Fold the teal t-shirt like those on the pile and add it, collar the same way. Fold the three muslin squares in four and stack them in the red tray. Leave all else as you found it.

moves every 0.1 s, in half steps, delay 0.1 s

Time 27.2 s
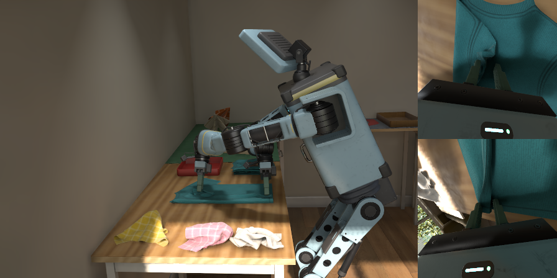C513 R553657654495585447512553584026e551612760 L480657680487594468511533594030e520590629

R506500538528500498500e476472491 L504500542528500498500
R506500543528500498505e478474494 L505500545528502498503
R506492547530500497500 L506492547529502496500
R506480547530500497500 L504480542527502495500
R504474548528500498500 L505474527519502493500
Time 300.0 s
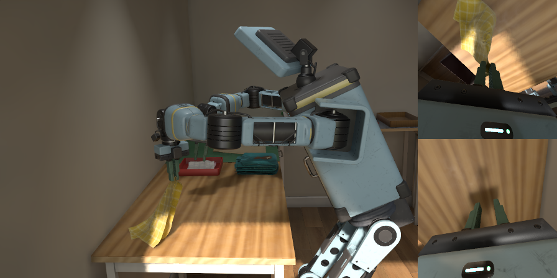C513 R483624683481598496403482514028e551563736 L463609589498600500581501559009e507555524

L517444530502468501500
L515452529500468500500
L515454529499470502500
L514456527501468503500
L513460524501468503500
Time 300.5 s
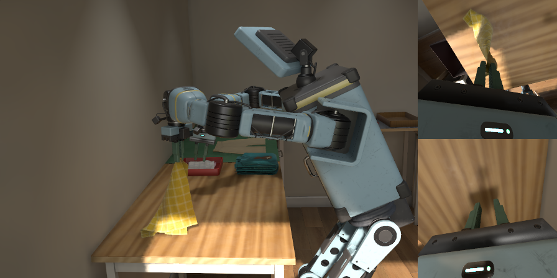C513 R483624683481598496403482514028e551563736 L468595597497600501560502580009e507548529

L512462521502468501500
L512464521502468501500e503472517
L512466521502470501500e506472516
L512468521502470501500
L513470519502468501500
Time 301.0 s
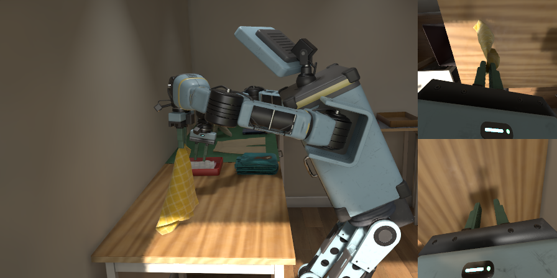C513 R483624683481598496403482514028e551562736 L471585603495600501533501594009e508541534

L511468519502468501500
L511468519502468501500
L511470519502468501500
L509472518502470501500
L510474516502470501500
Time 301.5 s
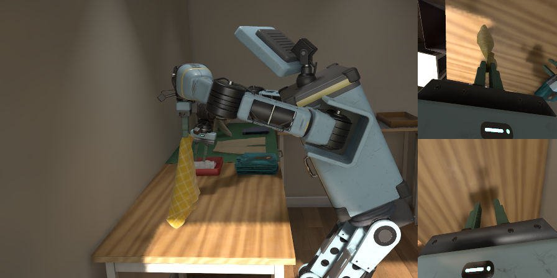C513 R483624683481598496403482514028e551563736 L475576608494600501503499600009e509536538

L510476516502468501500e509476513
L510478516502468501500
L509478513502468501500
L509480513503468499500
L507482512502468501500
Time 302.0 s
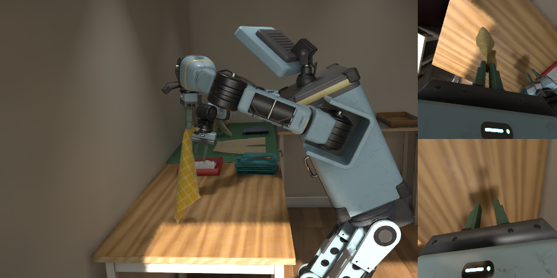C513 R483624683481598496403482514028e551563736 L477570612493600501473497596009e511531542

L507486512502472501500
L506488510502476501500
L506492507502480501500
L503496504502486501500
hold
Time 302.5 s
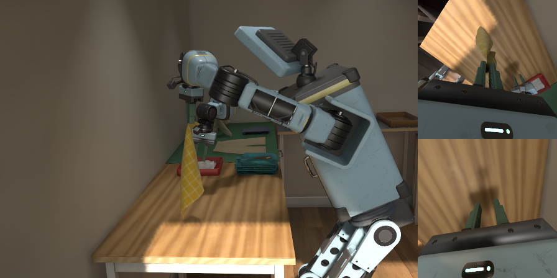C513 R483624683481598496403482514028e551563736 L479567614492600501452496587009e512529544

L500498500
hold
hold
hold
hold
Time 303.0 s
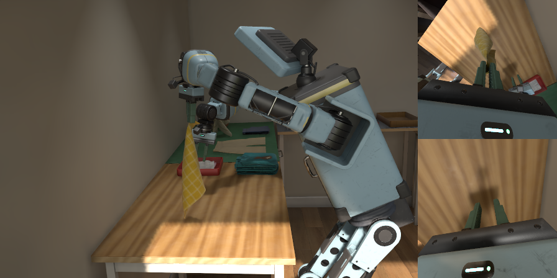C513 R483624683481598496403482514028e551563736 L479567615492600501451495587009e512529544

hold
hold
hold
hold
hold
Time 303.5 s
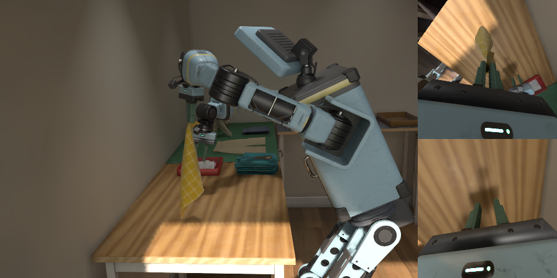C513 R483624683481598496403482514028e551563736 L479567615492600501451495587009e512529544

hold
hold
hold
hold
hold
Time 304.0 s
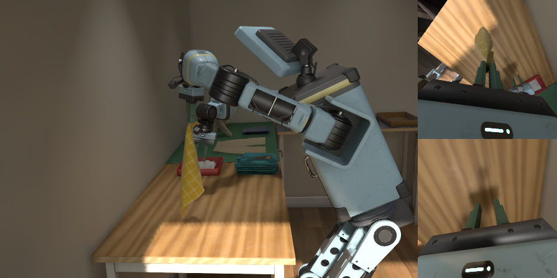C513 R483624683481598496403482514028e551563736 L479567615492600501451495587009e512529544

hold
hold
hold
hold
hold
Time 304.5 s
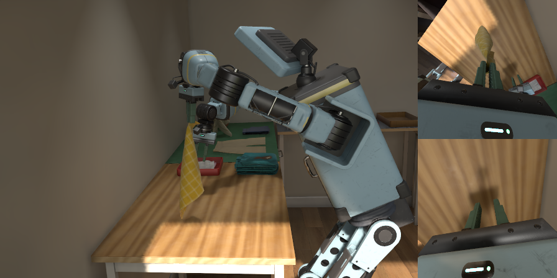C513 R483624683481598496403482514028e551563736 L479567614492600501451495587009e512529544

hold
hold
hold
hold
hold
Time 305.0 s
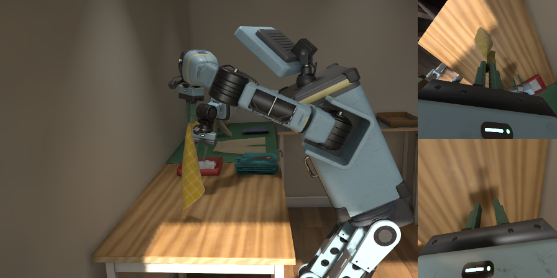C513 R483624683481598496403482514028e551563736 L479567614492600501451495587009e512529544

hold
hold
hold
hold
hold
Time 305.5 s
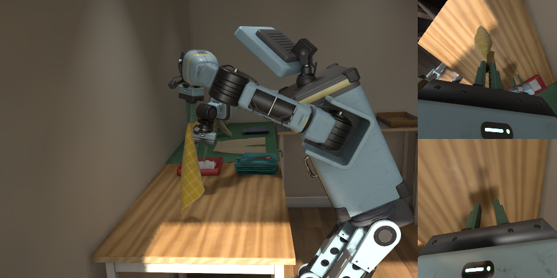C513 R483624683481598496403482514028e551563736 L479567614492600501451495587009e512529544

hold
hold
hold
hold
hold
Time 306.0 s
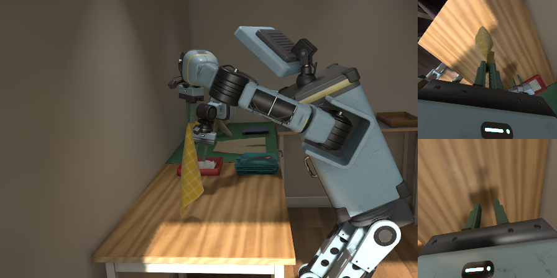C513 R483624683481598496403482514028e551563736 L479567614492600501451495587009e512529544

hold
hold
hold
hold
hold
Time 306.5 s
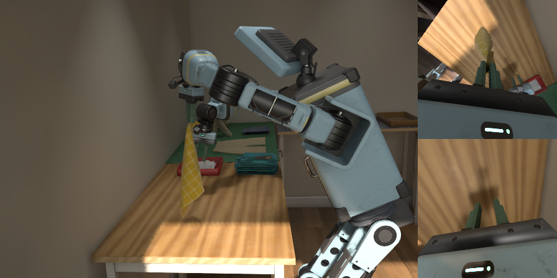C513 R483624683481598496403482514028e551563736 L479567614492600501451495587009e512529544

hold
hold
hold
hold
hold
hold
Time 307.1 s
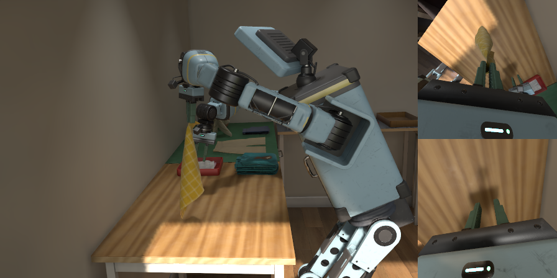C513 R483624683481598496403482514028e551563736 L479567614492600501451495587009e512529544

hold
hold
hold
hold
hold
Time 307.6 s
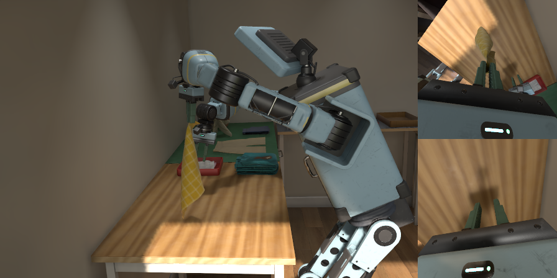C513 R483624683481598496403482514028e551563736 L479567614492600501451495587009e512529544

hold
hold
R504500495494500499500 L500500500500504500500
R509500491485502499500 L498500499498508499500
R514500489478502500500 L498500499498514499500
R518500486471502500503 L498498499497520501500
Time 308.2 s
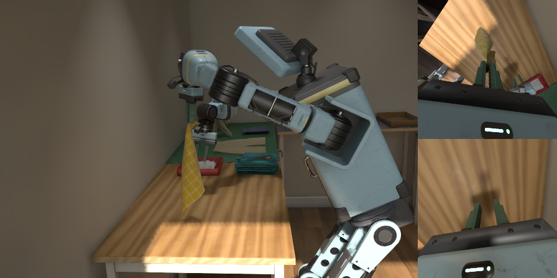C513 R484624681481597487403483517028e554564738 L479567614493600501456496590009e512530544

R519500483467502500500 L498498499499520502500
R520500481467502500500 L498500499500520500500
R518500480468502498500 L496500498498520499500
R517500479468502498500 L496498498497520501500e502498501
R516500481469502501500 L496498498497522501500
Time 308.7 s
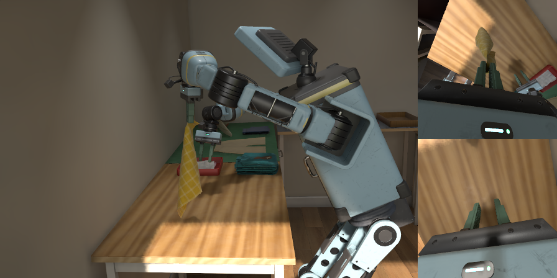C513 R489624676482589459403490523031e563569743 L478566614492600501474497597009e512530544

R518500482469502501503 L497498496498522499500
R516498481467502500500 L498498499498520499500
R515500478467504500500e526512510 L496500498498520499500
R512500479469504501500 L496498498499520502500
R512500479468504502500 L496498498499520502500
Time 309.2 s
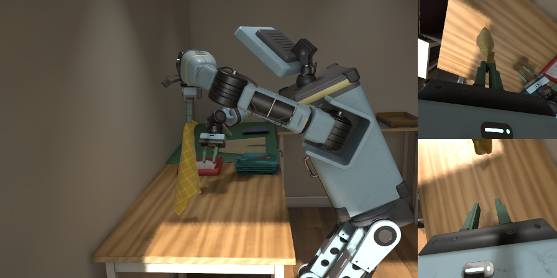C513 R494624671479573435404497528034e570574747 L477566614492600501494499600009e511531544

R512500479469504505500 L498500499498522499500
R512498479471506510503 L498500499498524499500
R513498477471506510500 L496498498497522501500
R513496477471506510500 L495498496497522501500
R510496478471508510500 L496498498498522499500
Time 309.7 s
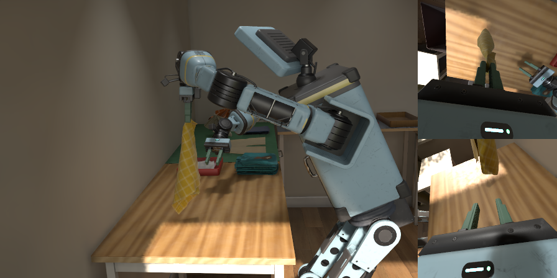C513 R497624664471550418406498533037e578580748 L476566613492600501515501599009e511532544

R509496477471508510500 L496498498498522499500
R509496476471506510500 L496498498499522502500e501498498
R510496474471506510503 L496500498499522502500
R509494476472506511500 L497498496498522499500
R507494481478506509500e520548490 L496498498498518499500
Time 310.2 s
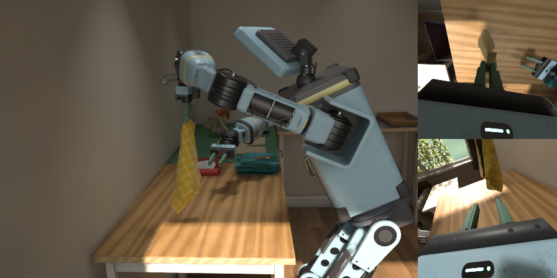C513 R500622658461523411408499540040e583590748 L475565612492600501535502594009e511532544

R504496487483506507500 L498500499500514500500
R503498488487504505500 L500500500500510500500
hold
hold
hold
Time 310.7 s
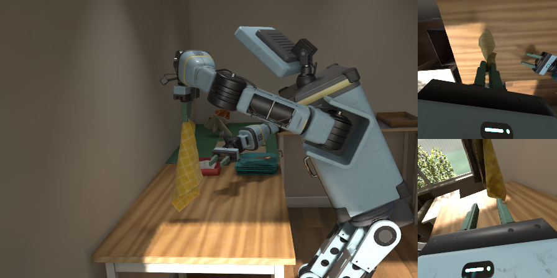C513 R500621655458513410410500543040e586596746 L475565612492600501542502591009e511532544

hold
hold
hold
hold
hold
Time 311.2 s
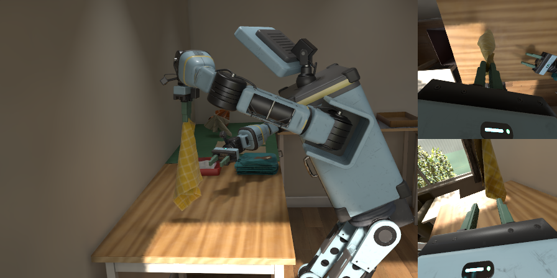C513 R500622655458513410409500543040e586596746 L475565612492600501542502591009e511533544

hold
hold
hold
hold
hold
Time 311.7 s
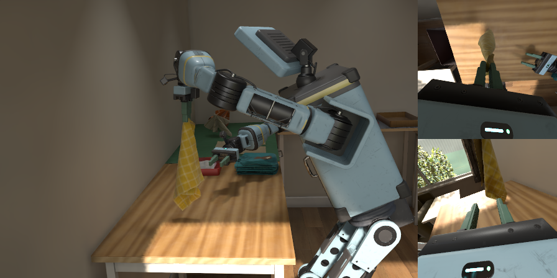C513 R500622655458513410409500543040e586596746 L475565612492600501542502591009e511533544

hold
hold
hold
hold
hold
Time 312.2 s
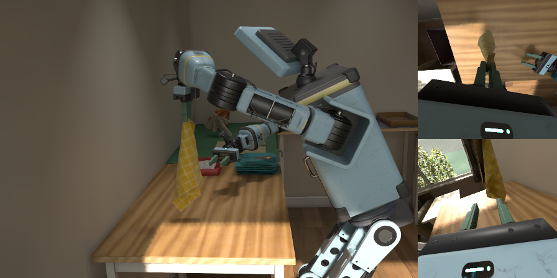C513 R500621655458513410409500543040e586596746 L475565612492600501542502591009e511532544

hold
hold
hold
hold
hold
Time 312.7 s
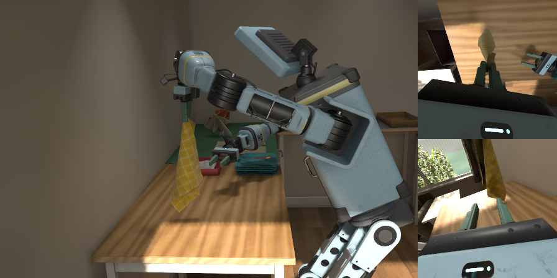C513 R500622655458513410409500543040e586596746 L475565612492600501542502591009e511533544

hold
hold
hold
hold
hold
hold
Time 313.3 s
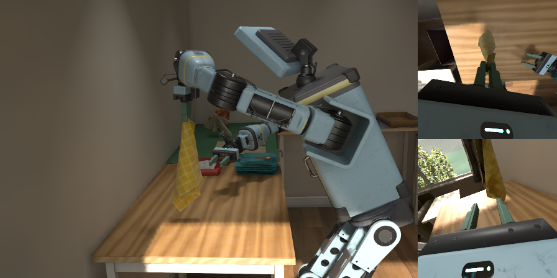C513 R500622655458513410409500543040e586596746 L475565612492600501542502591009e511533544

hold
hold
hold
hold
hold
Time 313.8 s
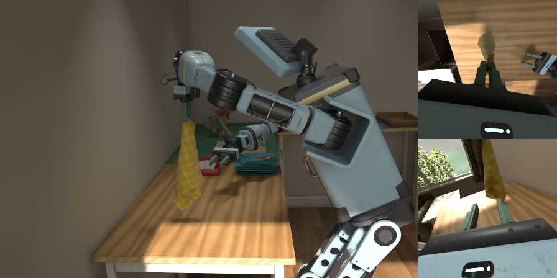C513 R500622655458513410409500543040e586596746 L475565612492600501542502591009e511533544

hold
hold
hold
hold
hold
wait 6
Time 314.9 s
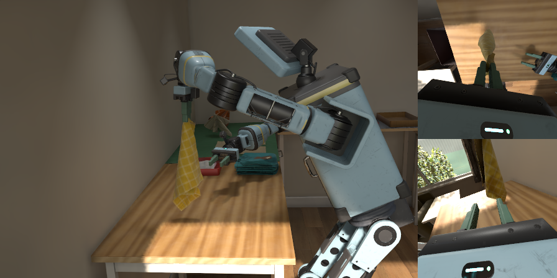C513 R500622655458513410409500543040e586596746 L475565612492600501542502591009e511533544

hold
hold
hold
hold
hold
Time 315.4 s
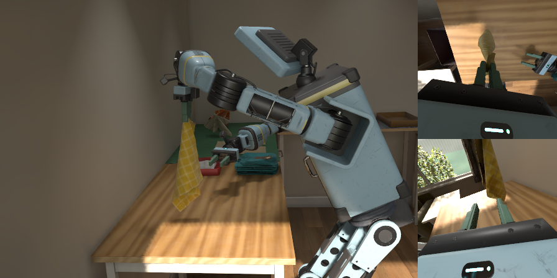C513 R500622655458513410409500543040e586596746 L475565612492600501542502591009e511533544

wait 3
R495498482500498500500e491514491
R487494463500498500497e476524484
R480494444500496500500e460528477 L498500499
R477494432501496498500e449528471
R475492431503496499500
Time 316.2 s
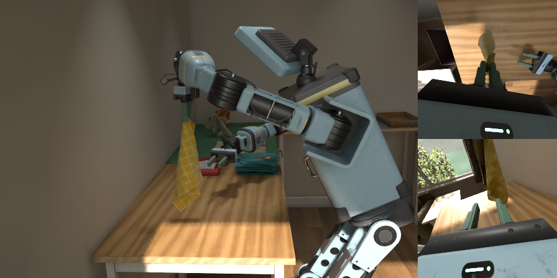C513 R497620646460513409408500540037e578602741 L475565612492600501542502591009e511532544

R476496438503496499497
R478498443502496501500
R481502447503496499500
R483506456
R486506464501498498500
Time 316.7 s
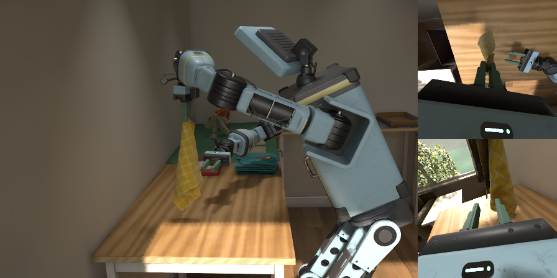C513 R491620630464515408407500537034e564603734 L475565612492600501542502591009e511532544

R491506476
R493504486502500501497
hold
hold
R500502500
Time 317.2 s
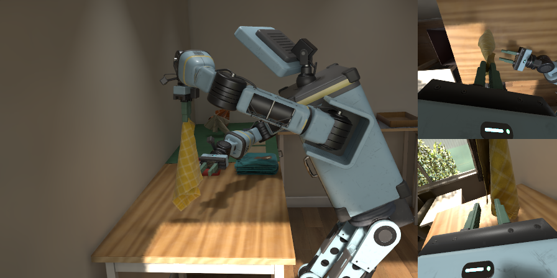C513 R489621625464516408407499536031e561604732 L475565612492600501542502591009e511532544

hold
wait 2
R497502492
R493504481500500500494
R491506472
R489508468500500500495
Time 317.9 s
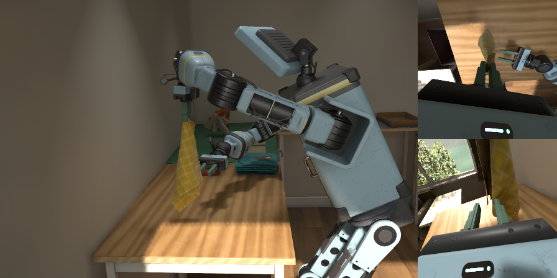C513 R488622622464516408407499536025e558605730 L475565612492600501542502591009e511532544

R488506470e474498481
R491504476500500500494
R493502486
R497502492
hold
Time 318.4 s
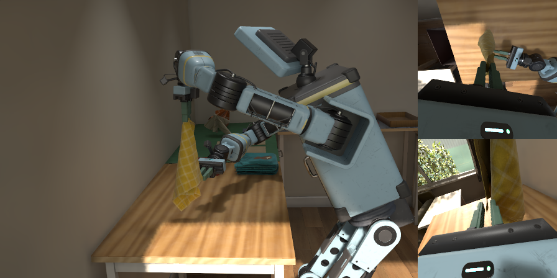C513 R486623616464516408407499536014e554605726 L475565612492600501542502591009e511532544

hold
R500500500500500500495
hold
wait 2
R501500498
hold
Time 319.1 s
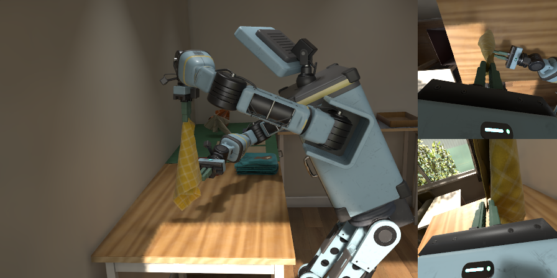C513 R486623616464516408407499536009e553605726 L475565612492600501542502591009e511532544

R500500500500500500503
R500500500500500500503
R500500500500500500495
hold
hold
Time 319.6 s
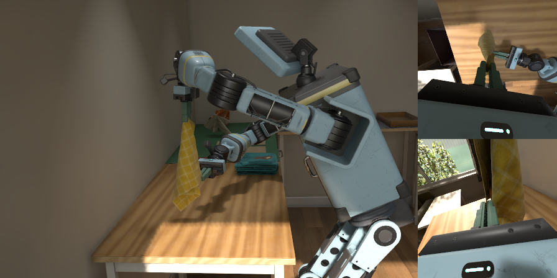C513 R486623616464516408407499536003e553605726 L475565612492600501542502591009e511532544

R500500500500500500497
hold
R500500500500500500504
hold
hold
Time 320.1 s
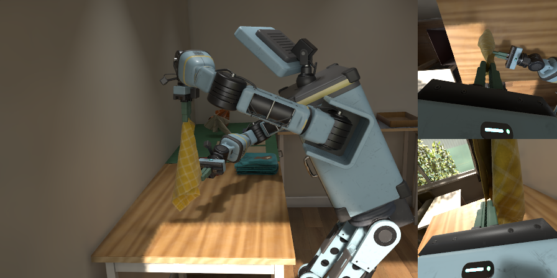C513 R486623616464516408407499536002e553605726 L475565612492600501542502591009e511532544

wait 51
Re506514496
Re512526493
Re513530491
Re514530489
Re516532485
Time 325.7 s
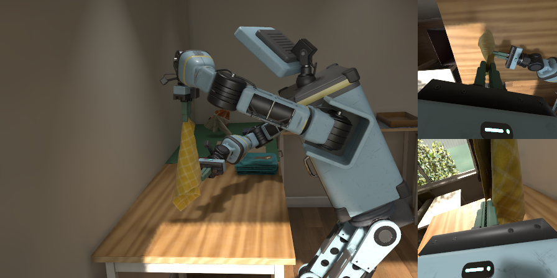C513 R486623616464516408407499536002e556611724 L475565612492600501542502591009e511533544

R501498503501502498500 L499500502500496500500
R506498507504506495500e498480514 L496504503500490500500
R508496511507508494500e490456526 L495504502500484500500
R509494513508508493500e486442529 L495504502500484500500
R507494512510510494500e483438527 L495504502501484498500
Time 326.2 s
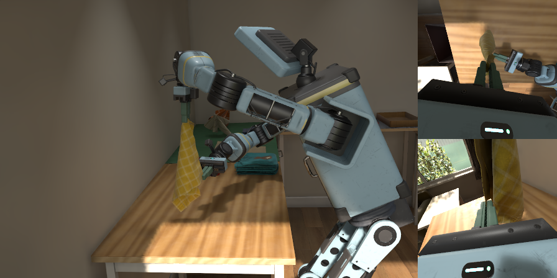C513 R487622618460522411409501541002e556604728 L474566613492600500533502594009e511532545

R510494511508510493500e487446523 L494506504503482499500
R516490512509510491500e510486516 L491506505503478499500
R518488518511514490500 L491506505500472500500
R517490521515518487500 L492510507501470498500
R517488521515518487500 L490510506503468499500
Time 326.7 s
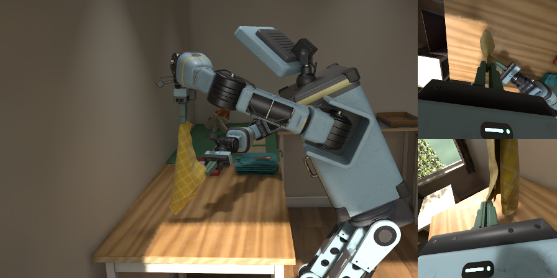C513 R491620622452535419415504552002e559602731 L472568614494600500511500599009e510533548

R516486518514518489500 L490508506503468499500
R516488517514516489500 L490510506501470498500e503496512
R517488515515516487500 L492510507500470500500
R518486513515518487500 L492508507502470501500
R517486510514518489500 L492510507503468499500
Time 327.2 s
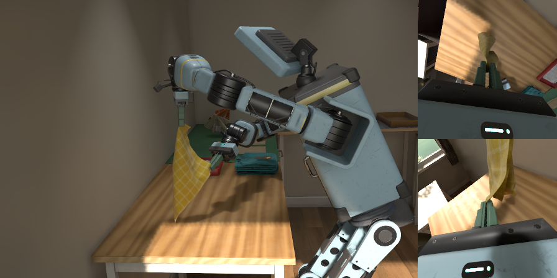C513 R496616627445551434425505566002e559603731 L470570616494600500481499598009e510533550

R515486510514516489500 L492512507503468499500
R516484508515516487500 L493512510501470498500
R519484507515518487500 L493510510501470498500
R518484504514518489500 L494510508503468499500
R516484503514516489500 L494510508502468501500
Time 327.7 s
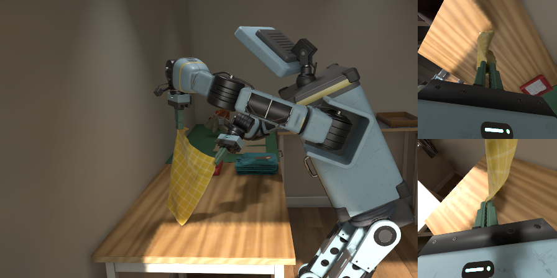C513 R500612629441564451438503578002e551600727 L468573618496600501453498588009e510535554

R518484500514516485500 L494512508500470500500
R518484500511518481500 L495512511501472498500
R519484498509520477500 L495512511501472498500
R519484498507520477500 L495512511501472498500e502502514
R519482498507520477500 L495512511501472498500e504498515
